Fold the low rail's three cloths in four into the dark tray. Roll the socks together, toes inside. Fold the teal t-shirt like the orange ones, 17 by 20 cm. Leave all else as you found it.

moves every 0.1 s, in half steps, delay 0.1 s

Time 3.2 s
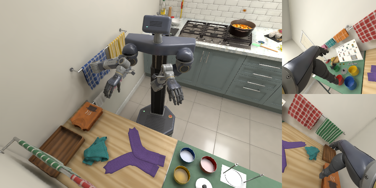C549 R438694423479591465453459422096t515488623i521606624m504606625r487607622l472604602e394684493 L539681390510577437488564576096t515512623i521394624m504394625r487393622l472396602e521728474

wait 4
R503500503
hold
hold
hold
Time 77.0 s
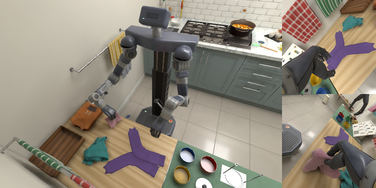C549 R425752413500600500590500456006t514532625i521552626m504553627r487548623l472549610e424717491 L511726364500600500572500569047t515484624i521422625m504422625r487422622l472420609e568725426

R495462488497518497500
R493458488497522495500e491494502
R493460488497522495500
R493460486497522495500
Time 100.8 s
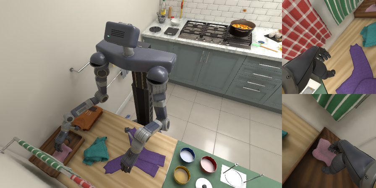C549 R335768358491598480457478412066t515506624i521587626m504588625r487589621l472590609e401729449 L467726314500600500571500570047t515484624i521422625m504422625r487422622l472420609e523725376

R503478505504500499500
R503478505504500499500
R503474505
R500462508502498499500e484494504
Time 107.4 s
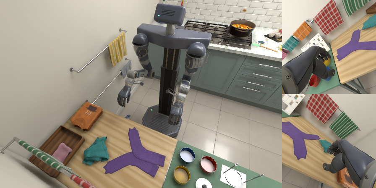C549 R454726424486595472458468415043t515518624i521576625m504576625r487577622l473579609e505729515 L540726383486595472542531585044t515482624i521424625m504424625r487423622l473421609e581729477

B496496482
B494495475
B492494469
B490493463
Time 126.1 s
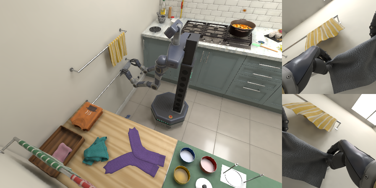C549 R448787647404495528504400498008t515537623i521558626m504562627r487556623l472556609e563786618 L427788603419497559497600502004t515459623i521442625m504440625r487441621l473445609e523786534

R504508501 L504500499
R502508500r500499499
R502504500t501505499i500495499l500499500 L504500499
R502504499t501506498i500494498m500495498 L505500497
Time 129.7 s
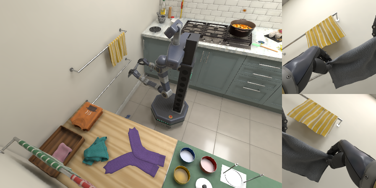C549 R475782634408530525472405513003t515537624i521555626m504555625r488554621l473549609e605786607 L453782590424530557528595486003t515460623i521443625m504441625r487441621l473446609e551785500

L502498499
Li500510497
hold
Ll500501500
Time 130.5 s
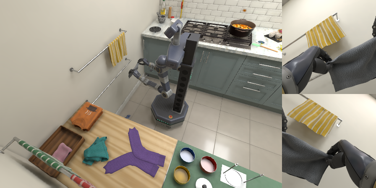C549 R475781634408530525472405513003t515537624i521555626m504555625r488554621l473549609e605786607 L453781589424530557528595486003t515460623i521443626m504442625r487441621l473447609e551785500

hold
hold
hold
hold
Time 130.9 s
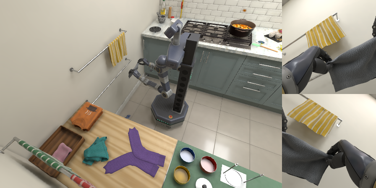C549 R475781634408530525472405513003t515537624i521555626m504555625r488554621l473549609e605786607 L453781589424530557528595486003t515460623i521443626m504442625r487441621l473447609e551785500

hold
hold
hold
hold
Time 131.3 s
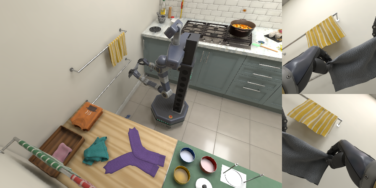C549 R475782634408530525472405513003t515537624i521555626m504555625r488554621l473549609e605786607 L453781589424530557528595486003t515460623i521443626m504442625r487441621l473447609e551785500

hold
hold
hold
R502494499 L502496499e495496495
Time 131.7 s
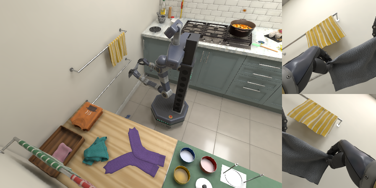C549 R475782634408530525472405513003t515537624i521555626m504555625r488554621l473549609e605786607 L453781589424530557528595486003t515460623i521443626m504442625r487441621l473447609e551785500

R502488499e501488502 L502488499e495488495
R502480500e500480502 L502478500e498480500
R502470500e500470500 L500470500e500472502
R500462500e500464500 L500462500e500464500
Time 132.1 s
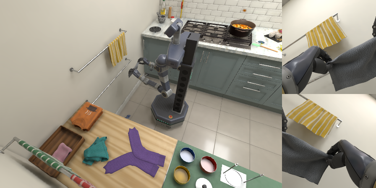C549 R475778634408530525472405513003t515537624i521555626m504555625r488554621l473549609e605783607 L453778589424530557528595486003t515460623i521443626m504442625r487441621l473447609e550782499

R500454498e500460500 L502454499e500460500
R502448499e500460500 L502448499e502460500
R502454500e502460500 L502454499e500460500
R502460500e500460500 L502460500e500460500
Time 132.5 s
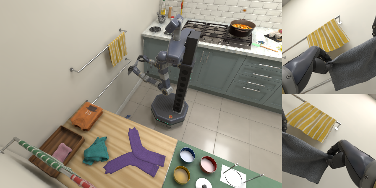C549 R475768634408530525473405513003t515537624i521555626m504555625r488554621l473549609e605775607 L453768589424530557528595486003t515460623i521443626m504442625r487441621l473447609e550774499

R502460500e500460500 L500462500e500460502
R502458499e500460500 L500458498e500460500
R502458499e500460500 L502456499e500460500
R502460499e500460500 L502460499e500460500
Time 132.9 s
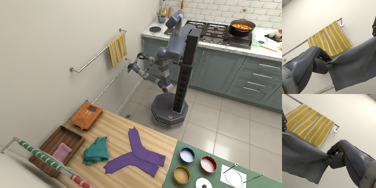C549 R475759634408530525472405513003t515537624i521555626m504555625r488554621l473549609e605766607 L453759589424530557528595486003t515460623i521443626m504442625r487441621l473447609e550765499

R502460500e500460500 L502460499e500460500
R500460500e498460500 L502460500e500460500
R500458498e500460500 L502458500e500460500
R502460499e500460500 L502460499e500460500
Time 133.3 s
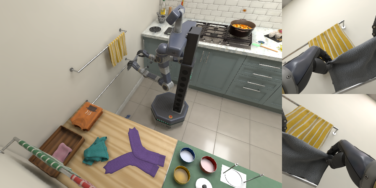C549 R475750634408530525472405513003t515537624i521555626m504555625r488554621l473549609e605757607 L453750590424530557528595486003t515460623i521443626m504442625r487441621l473447609e550756499

R502458499e500460500 L502458499e500460500
R502460499e500460500 L502460499e500460500
R502460500e500460500 L500458500e500460500
R502460500e500460500 L500458500e500460500
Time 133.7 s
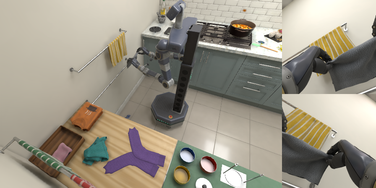C549 R475741634408530525472405513003t515537624i521555626m504555625r488554621l473549609e605748607 L453741589424530557528595486003t515460623i521443626m504442625r487441621l473447609e550747499

R502458499e500460500 L502460499e500460500
R502458499e500460500 L502458499e500460500
R502460499e500460500 L502460499e500460500
R502458500e500460500 L502458499e500460500
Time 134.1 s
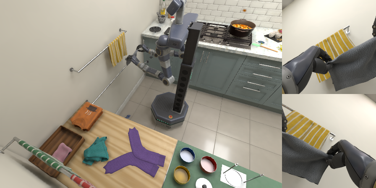C549 R475732634408530525472405513003t515537624i521555626m504555625r488554621l473549609e605739607 L453732589424530557528595486003t515460623i521443626m504442625r487441621l473447609e550738499

R502458500e500460500 L502460499e500460500
R500460498e500460500 L502460500e500460500
R502464499e500460500 L502462500e498460500
R502468500e500460500 L502468499e498460500
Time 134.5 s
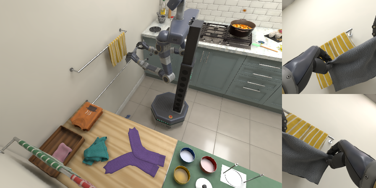C549 R475723634408530525472405513003t515537624i521555626m504555625r488554621l473549609e605730607 L453723590424530557528595486003t515460623i521443626m504442625r487441621l473447609e550729499

R502476499e500468502 L502476499e500468500
R502486499e500482500 L502486499e500482500
hold
hold
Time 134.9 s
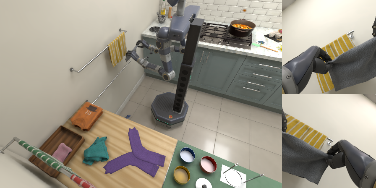C549 R475719634408530525472405513003t515537624i521555626m504555625r488554621l473549609e605723607 L453719589424530557528595486003t515460623i521443626m504442625r487441621l473447609e550722499

hold
hold
B501501502
B503503508
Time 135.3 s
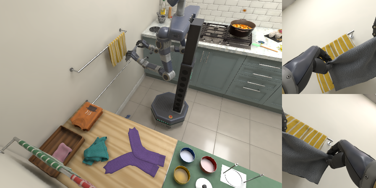C549 R475719634408530525472405513003t515537624i521555626m504555625r488554621l473549609e605723607 L453719589424530557528595486003t515460623i521443626m504442625r487441621l473447609e550722499

B506505517
B509508525
B511511533
B514514540
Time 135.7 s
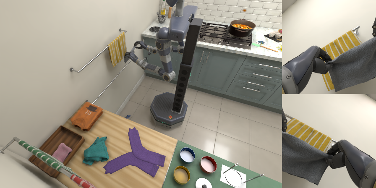C549 R467719627407530520472405512003t515537624i521555626m504555625r488554621l473549609e600723607 L448719581420530552528595488003t515460623i521443626m504442625r487441621l473447609e550722497

B516516547
B518518553
B520520559
B522522565
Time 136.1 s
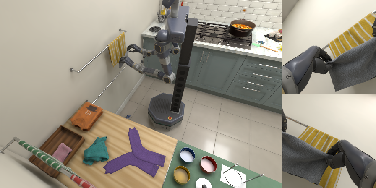C549 R447719606405530505470405507003t515537624i521555626m504555625r488554621l473549609e583723607 L435719557413530539530595492003t515460623i521443626m504442625r487441621l473447609e549722491

B523523570
B524525573
B526526576
B526527578
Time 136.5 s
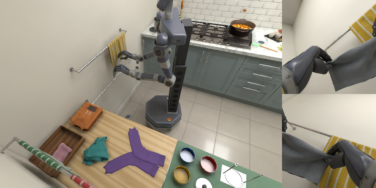C549 R425719571406530484469405501003t515537624i521555626m504555625r488554621l473549609e558723602 L424719521407530519531595499003t515460623i521443626m504441625r487441621l473447609e550722481

B526527580
B527528580
B527528580
R502498499 B526527579
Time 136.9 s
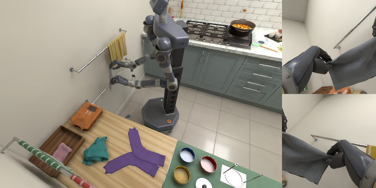C549 R411719526413530461470405493003t516537624i521555626m504555625r488554621l473549609e532723589 L422719477405530496530595507003t514460623i521443626m504441625r487441621l473447609e554722470

B525526577
B524525574
B523524570
B522523565
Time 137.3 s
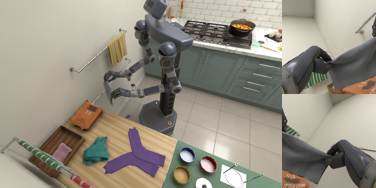C549 R407719482424530442473405486003t516537624i521555626m504555625r488554621l473549609e510723571 L430719437408530474528595514003t514460623i521443626m504441625r487441621l473447609e560722461

B521521560
B519518555
B517516549
B514514542
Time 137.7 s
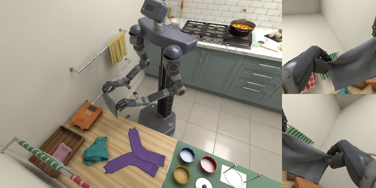C549 R412719447436530429476405481003t516537624i521555626m504555625r488554621l473549609e496723554 L442719407415530457525595519003t514460623i521443625m504441625r487441621l473447609e566722455

B511511534
B509508527
B507506519
B504504510
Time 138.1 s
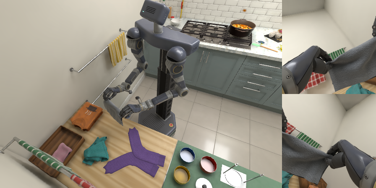C549 R417719429444530423478405479003t516537624i521555626m504555625r488554621l473549609e490723542 L451719393419530449523595521003t514460623i521443625m504441625r487441621l473447609e570722452

hold
hold
hold
hold
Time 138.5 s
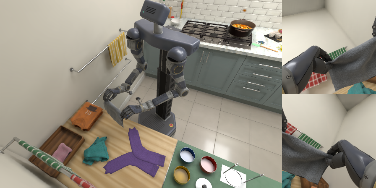C549 R418719428444530423478405479003t516537624i521555626m504555625r488554621l473549609e489723540 L452719391420530448522595521003t514460623i521443625m504441625r487441621l473447609e571722451

hold
hold
hold
hold
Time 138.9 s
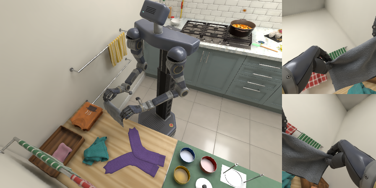C549 R418719428444530423478405479003t516537624i521555626m504555625r488554621l473549609e489723540 L452719391420530448523595521003t514460623i521443625m504441625r487441621l473447609e570722451

hold
hold
hold
hold
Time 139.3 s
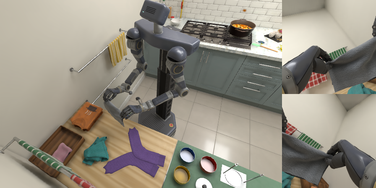C549 R418719428444530423478405479003t516537624i521555626m504555625r488554621l473549609e489723540 L452719391420530448523595521003t514460623i521443625m504441625r487441621l473447609e570722451

R486512488507494496500 L493512494507494496500
R470526474513490491500 L482526489513488491500
R465532466516488487500 L479532486516486487500
R467530469516486487500 L479530486516488487500
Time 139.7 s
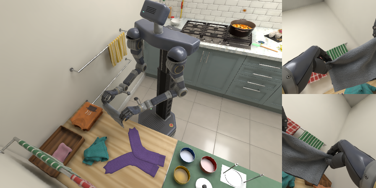C549 R414723424450537422475407472003t516537624i521555626m504554625r488554621l473549609e486724537 L450723390425537446525592529003t514460623i521443625m504441625r487441621l473447609e568723452

R470526474515488489500 L482528489513490489500
R473524475513490491500 L486524490513490491500
R475522475510490492500 L488522491512490493500
R475524475513490491500 L486522490511490490500
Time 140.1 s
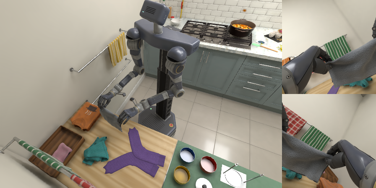C549 R407730417460549423471413460002t516537624i521554626m504554625r488554621l473549609e481726530 L446730387433549445529586541003t513460623i521444625m504441625r487441621l473447609e562724452

R475524475513490491500 L485524488511490490500
R471526474513490489500 L483528487513488491500
R468530471516488487500t501517494 L481528487515488489500
R467532469518488488500 L481530487516488487500
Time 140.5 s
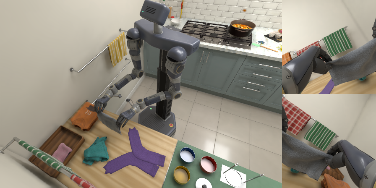C549 R401736411470559425468420449002t516537624i521554625m504554625r488554621l473549609e478726519 L442736384441559444531580551003t513460623i521444625m504441625r487441621l473447609e556725449

R467534469517488490500 L481532487516486487500
R467532469515488489500 L481532487516486487500
R467530469516488487500e456480437 L481530487515488489500
R478518480510492492500 L488520491510492492500
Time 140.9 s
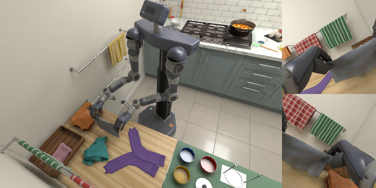C549 R393744403483570431467430437002t516537624i520554625m504554625r488554621l473549609e469724506 L438744380453570447533570563003t513460623i521444625m504441625r487441621l473447609e548726444

R493504494505496497500m500495498 L497506497
hold
R504496501500500502500
R504498501i500489496
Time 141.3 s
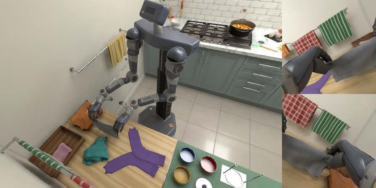C549 R391746402487573433467433433002t516536624i520554625m503554625r488554621l473549609e465722500 L436746379456573448533567566003t513460623i521444625m504441625r487441621l473447609e545726442

hold
hold
hold
hold
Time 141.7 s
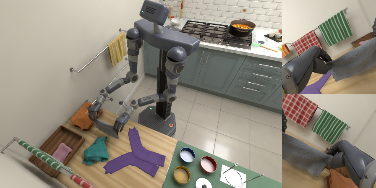C549 R391746402487573433467433433002t516536624i522554625m503554625r488554621l473549609e466722500 L436746379456573448533567566003t513460623i521444625m504441625r487441621l473447609e545726442

R501512502502500499500 L503512503502500499500
R501526502 L503526503504500499500
R501530502502502499500 L501532502506500500500
R503528505504502499500 L501530502506500500500
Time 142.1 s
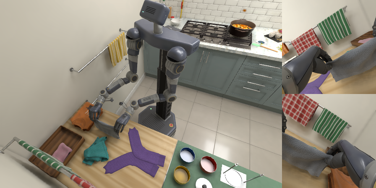C549 R391750402487574434467434432002t516536624i522554625m503554625r488554621l473549609e465722500 L437750380456574450533566568003t513460623i521444625m504441625r487441621l473447609e545726442

R507526512504500499500 L507524512
R512520519502500499500 L511520521502500499500
R514518524502500499500 L514520526
R514518526 L514520524502500499500
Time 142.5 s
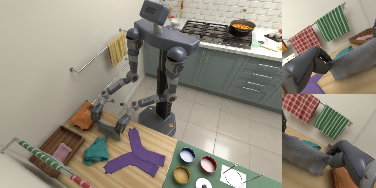C549 R393756405488576436466436431002t516536624i522553625m503554625r488554621l473549609e466722502 L438756383457576452534563570003t513460623i521444625m504441625r487441621l473447609e546726442

R513520524502500499500 L513518524
R513520524 L511518523502500499500
R513518524 L513520524
R513520524502500499500 L513520524502500499500
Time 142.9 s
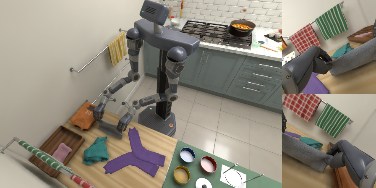C549 R396760410488577437465438430002t516536624i522553625m503554625r488554621l473549609e469724506 L441760388457577453534562571003t513460623i521444625m504441625r487441621l473447609e548726443

R513518522 L513520524
R513520524 L513520524
R513520524502500499500 L513520524502500499500
R513520524 L513518524
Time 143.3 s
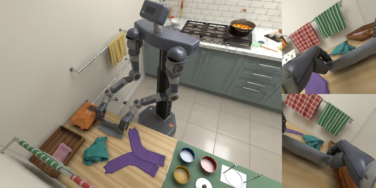C549 R398765415489578438464439429002t516536624i522553625m503554625r488554621l473549609e471725509 L443765393458578454535561571003t513460623i521444625m504441625r487441621l473447609e551726444

R513518522 L513518524502500499500
R514520524502500499500 L513520524
R514520524 L514520524502500499500
R513518522 L513518524
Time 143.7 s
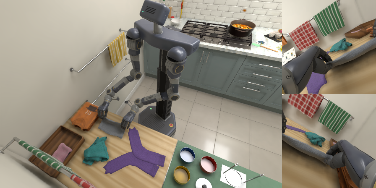C549 R401770420490579440464441428002t516536624i522553625m503554625r488554621l473549609e473725513 L446770398459579455535559573003t513460623i521444625m504441625r487441621l473447609e552726445

R510512519502500500500 L510514519
R508508517 L508508517502500500500
R508506517502498499500 L508506517
R509506515 L510506517
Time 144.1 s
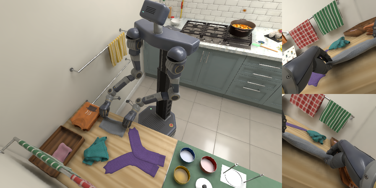C549 R403773424490580441464441427002t516536624i522553625m503554625r488554621l473549609e475726516 L448772402459580456535558573003t513460623i521444625m504441625r487441621l473447609e554726445

R511506515 L511506515500500498500
R510508517 L509508515
R509508515 L509506515
R507506514502500500500 L509506515502500500500
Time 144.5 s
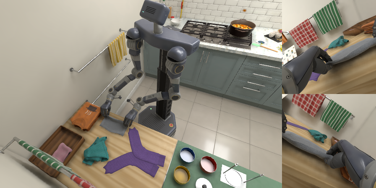C549 R404774428491580441464442427002t516536624i522553625m503554625r488554621l473549609e477726518 L449774406459580457536558573003t513460623i521444625m504441625r487441621l473447609e555726445

R506502510
hold
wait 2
Ri498490496 L501498502
R502496500t500509497i499498499m501503500r500506501l498506501 L501496502t503494498i500502499m500499500r500496501l499494501
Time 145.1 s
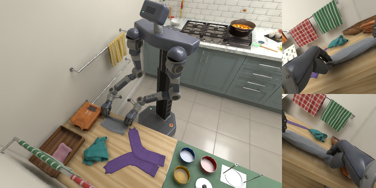C549 R405775429491581442464443426002t516536624i522553625m503554625r488554621l473549609e478726519 L450775407459581457536557574003t513460623i521444625m504441625r487441621l473447609e556726446

R502494500t499493500i500513501m501513501r500516501l497517502 Lt502511501i500488501m500489501r500489501l498486501
Rt499481500i500519500m501517500r500520501l499524501 L502496500t502522501i500480500m500483500r500484501l500477500
R502496500t499478500i500517499m500520500r500514500l501519499 L502494500t501524501i500481500m500486500r500489500l500484500
R502494500t500486500i500514499r500510500 L502494500t500515500m500491500r500492500l501490499
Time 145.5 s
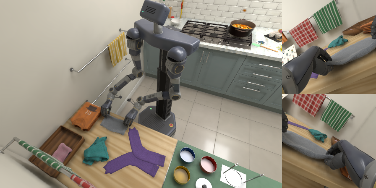C549 R405774429491581442464443426020t515529624i521564626m504565625r488568622l470566611e478726520 L450774407459581457536557574023t515470624i521433626m504431625r487430622l471432610e556726446

Rt500495500m500507500l501508498 L502496500498500500500t500505500i500496500l501494499
R501496502 L502496500r500497500
R501496502i500501500 L501496502
R502494500l500501500 L501496502
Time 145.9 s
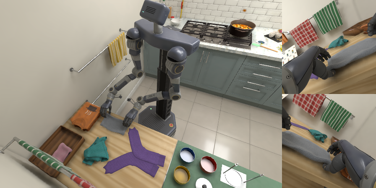C549 R405774429491581442464443426047t515516624i521578625m504578625r488578622l472579609e478726520 L450774407460581457536557574047t515484625i521422625m504423625r487422622l473421609e556726446

R502494500 L502496500
L502496500
R502496500 L502496500
R500494500500502498500 L502494500
